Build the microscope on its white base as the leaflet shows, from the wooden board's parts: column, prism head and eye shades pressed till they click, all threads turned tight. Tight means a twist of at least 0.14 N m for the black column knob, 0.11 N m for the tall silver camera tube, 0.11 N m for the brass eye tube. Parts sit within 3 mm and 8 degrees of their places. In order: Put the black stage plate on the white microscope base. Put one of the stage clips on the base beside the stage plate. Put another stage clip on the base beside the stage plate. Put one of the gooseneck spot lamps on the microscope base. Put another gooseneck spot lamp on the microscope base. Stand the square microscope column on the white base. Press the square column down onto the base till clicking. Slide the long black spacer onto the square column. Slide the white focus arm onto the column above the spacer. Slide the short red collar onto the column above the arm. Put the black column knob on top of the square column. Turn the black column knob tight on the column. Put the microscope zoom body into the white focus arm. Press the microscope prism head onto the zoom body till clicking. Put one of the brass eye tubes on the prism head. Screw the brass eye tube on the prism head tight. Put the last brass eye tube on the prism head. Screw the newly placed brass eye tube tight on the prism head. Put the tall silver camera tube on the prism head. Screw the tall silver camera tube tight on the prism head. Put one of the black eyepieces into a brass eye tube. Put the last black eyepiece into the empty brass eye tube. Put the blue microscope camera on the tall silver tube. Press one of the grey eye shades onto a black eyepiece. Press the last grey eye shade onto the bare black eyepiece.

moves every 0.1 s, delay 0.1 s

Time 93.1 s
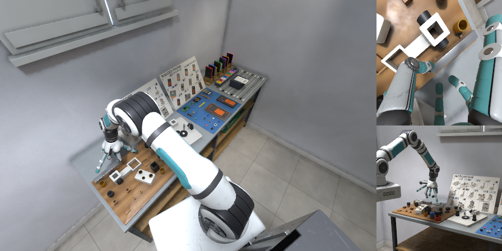C549 R392705359483597481426501567044t500470646i612463629m518524646r483524646l390464631e465579322

R500505499500499501500
hold
hold
R501499500
hold
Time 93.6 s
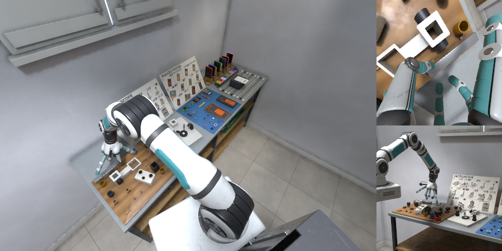C549 R391707359483596480424500565044t500470646i612463629m518524646r483524646l390464631e464581323

hold
hold
R502505499
R503512499500501500500
R502518499
R501518499
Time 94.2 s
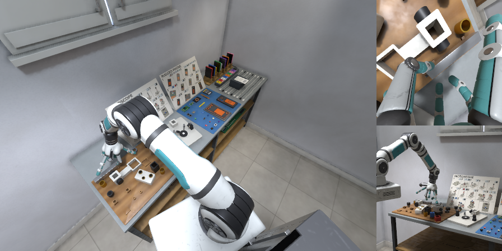C549 R391710359483596480424501565044t500470646i612463629m518524646r483524646l390464631e463583323

R501515499
R502510500
R502504500
hold
R501499499
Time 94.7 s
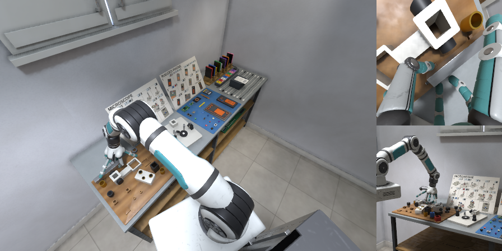C549 R392718358483596480424501565044t500470646i612463629m518524646r483524646l390464631e461588324

hold
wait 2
R501500500t500503500m498498500r502498500l498499498
Rt500506500m496495500r504495500
R501500500t500509500m494492500r505492500
Rt500511500m493491500r506491500
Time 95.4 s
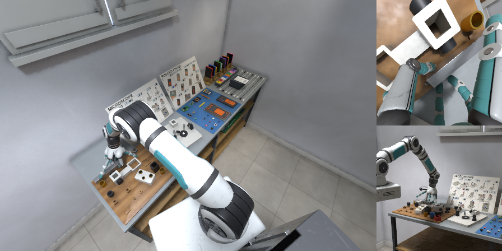C549 R391718358483596480424501565036t500474646i612463629m515521647r485522647l389464631e461588324

Rt500504498m498497498r502497498l498500498
Rt500516491i496502503m492488492r509488492l500501500
Rt500529478i494502505m485478481r516477481l503501503
Rt500536470i494502505m481472476r519472476l505502504
Rt500534472i494502505r516473478l506502505
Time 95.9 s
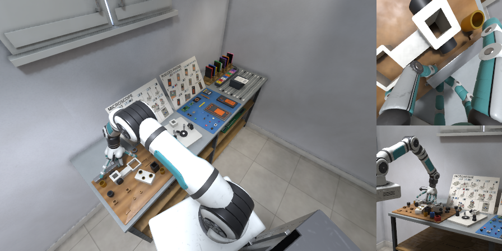C549 R391718358483596480424501565022t500481645i608465633m510516644r491516645l392465634e461588324

Rt500534472i494502505m485473478l506502504
Ri494502504l506502505
Ri494502504m487472479
R500498499i494502504r514472479l506502504
R500493499i494502504l504501503
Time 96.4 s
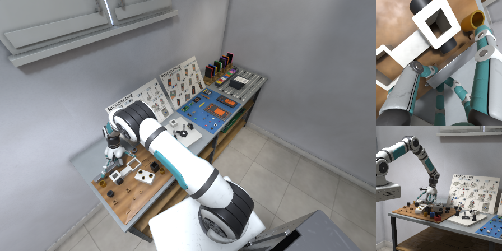C549 R391718359484597480424501565021t500481644i600467639m508516644r491516644l397467638e461588324

R501486500i493502504
R505478503501500498500i493502504r513472478l503501502
R509472507502500494500i495502503m487471478l501500500
R516467515504500490500
R523465523505500488500i498501501m488471478r512471479l501500500
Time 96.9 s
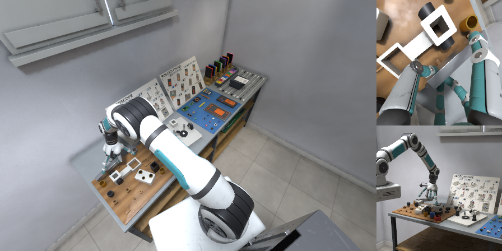C549 R395707362492598484424505565021t500481644i591470645m508516645r492516644l402468641e463582323

R530466528506501487500m489471478r511471479l504501502
R533469530507501486500l505502503
R535472532508501486500
R536475533509501486500l504502502
R536477534510502486500
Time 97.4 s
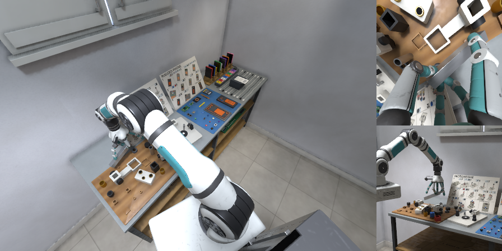C549 R411693377514599496427513568021t500481645i589471645m508516644r491516644l407470643e467577323

R537478534511502486500m490470479r510471480
R537480534511502487500t500535471l502501501
R537481534512502487500
R538482535513501487500
R539483535514501488500t500534472m491470478r509471480
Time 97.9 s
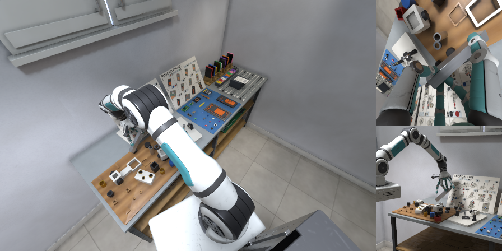C549 R430683395538591515434516573021t500481645i589471645m509516645r491516644l410471645e471574325

R539484535515501489500
R539485535515501489500
R539487535515501489500m492470479r508471481l501500500
R539489535516501489500
R539490535517500490500
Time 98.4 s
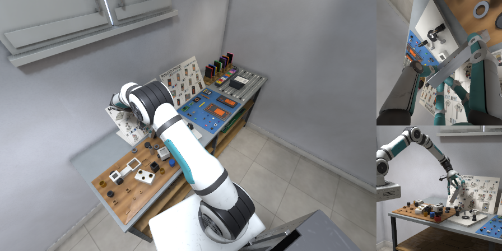C549 R451675415556575537438508578021t500481645i589471645m509516645r491516644l411471645e474574328

R539492534517500491500r507471481
R539494534517499492500
R537497532517499493500
R531502527514498494500m493470479r506470481
R524507520511498495500
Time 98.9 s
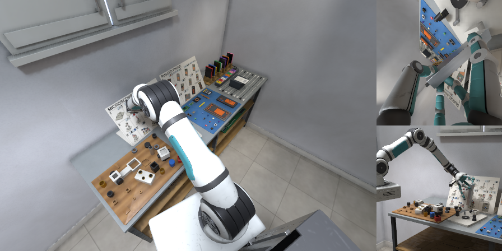C549 R470671434565551557437493578021t500481645i589471645m509516645r491516644l411471645e478576333

R515512511507499497500
R507513504504500499500r505470482
R502507501
hold
Rt500535471m494470480r504470481
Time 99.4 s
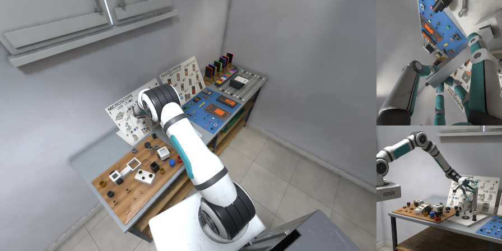C549 R475676438566543562436489576021t500480645i589471645m509515644r491515645l411471645e479582337

R502499499500499500500
hold
hold
R501498499m495470480r503470481
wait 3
R501499500501501500500m496470481r502470482
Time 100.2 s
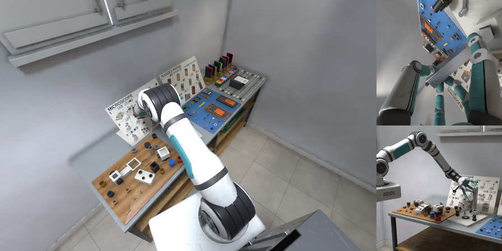C549 R475676438566543562436489576021t500480645i589471645m510515644r491515645l411471645e479581337

R502501501502501501500
R502503501
R502503500501500501500
R501503500501500501500
R501504499m497470481r501470482
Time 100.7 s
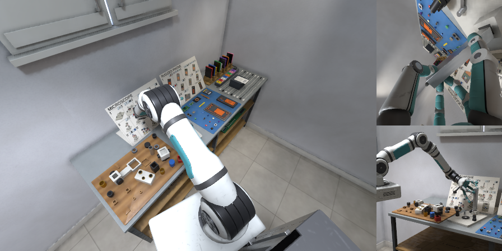C549 R475678439566542562436487576021t500480645i589471645m510515645r491515645l411471645e479583338

hold
R501500500
R502499500r500470482
R505499499
R507499499
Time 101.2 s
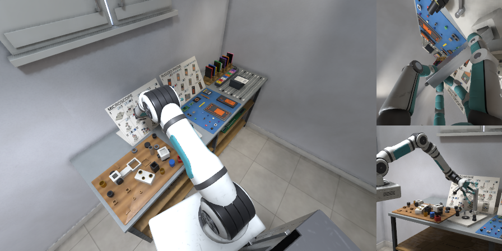C549 R475679439566542563436486576021t500480645i589471645m510515644r491515645l411471645e479584338

R507499499
R505498499m498470482r499470483
R503498499
R501499499500500499500
R499500499500500498500
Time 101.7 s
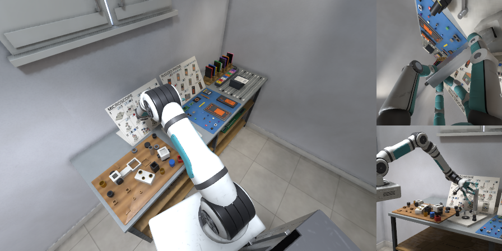C549 R477679439566542563436486576021t500480645i589471645m510515644r490515645l411471645e479583338

R497500500500500497500
R497499500500500497500t500536470m500470482r499470483
R497499500500500496500
R497499500500500496500
R497501500499500497500
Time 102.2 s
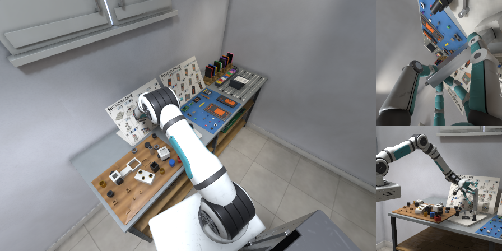C549 R475680439568538563436490576021t500480645i589471645m510515644r490515645l411471645e478586339

R497500500499500497500
R497500499500500497500
R497500499500500497500
R497500500500500497500
R497500500500500497500
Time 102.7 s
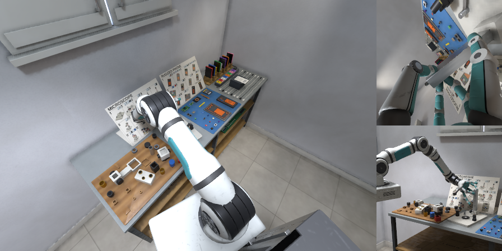C549 R473681439570535562435494576021t500480645i589471645m510515644r490515645l411471645e476590339

R497501500500500497500
R497501500500500497500
R498501500500500497500
R498502500
R498502499500500499500
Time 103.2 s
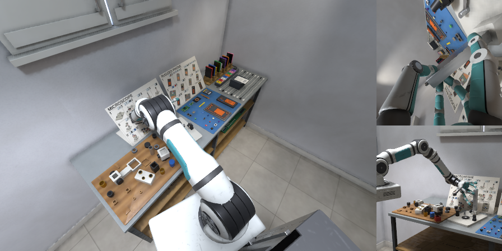C549 R471682439572531562435498576021t500480645i589471645m510515644r490515645l411471645e474594340

R498502499500500499500
R499503500500500499500
R500504500
R501504500
R501503499
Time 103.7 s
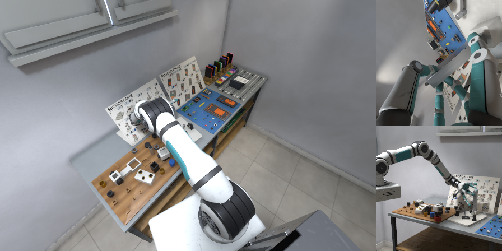C549 R470684439573530562435499576021t500480645i589471645m510515644r490515645l411471645e473598340

R501504499
R501504499
R502503500m501470483r498470483
hold
hold
